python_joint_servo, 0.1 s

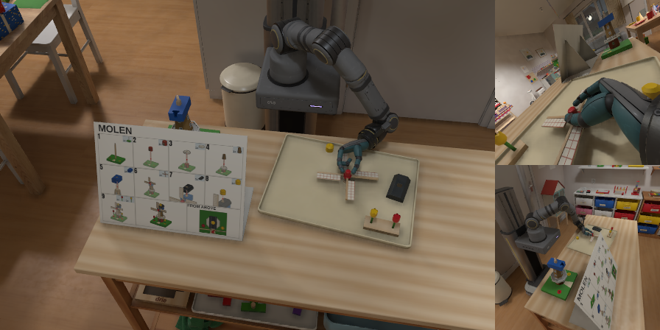R joints -32 61 29 97 79 -99 54, 473 229 50, 97 0 -25, 0 -100 0, 10, tips 13 24 105, 13 56 105, 5 37 63. Torso joints 498. Base. Camera 1363 127 1055, -65 -15 -75, -17 98 -5
arm.servo_j([-0.551, 1.065, 0.497, 1.700, 1.387, -1.731, 0.938])
arm.gripper.move(0.010)
arm.move_thumb(0.013, 0.024, 0.105)
arm.move_index(0.013, 0.056, 0.105)
arm.move_middle(0.005, 0.037, 0.063)
torso.move(0.498)
base.move(0.000, 0.000, 0.000)

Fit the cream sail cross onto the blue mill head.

arm.servo_j([-0.554, 1.083, 0.490, 1.686, 1.381, -1.725, 0.940])
arm.gripper.move(0.002)
arm.move_thumb(0.013, 0.030, 0.105)
arm.move_index(0.013, 0.051, 0.105)
